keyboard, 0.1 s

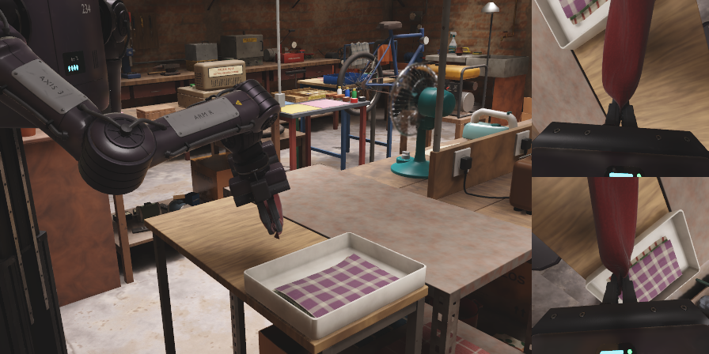R 3 406 939, 28 96 2, 96 -28 9, 6. L -14 406 1123, 28 96 2, -96 28 -9, 4. Base. Camera 526, -1 30 95, 100 3 0

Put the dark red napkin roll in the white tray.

R> r1 s7 e4 L> d12 s7 e4 x4
